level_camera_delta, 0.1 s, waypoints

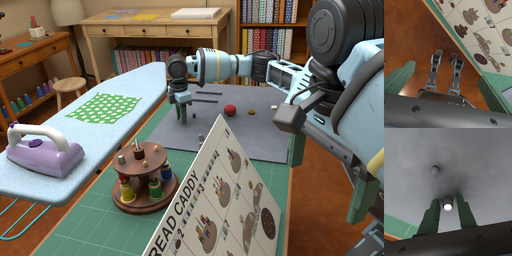R -79 567 1018, -1 100 0, 43 0 -90, 29. L 159 293 319, 0 100 0, -33 0 94, 110. Base. Camera 592, -4 52 86, 100 7 0

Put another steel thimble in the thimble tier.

R500500500500500499486 L500500500 B500500500
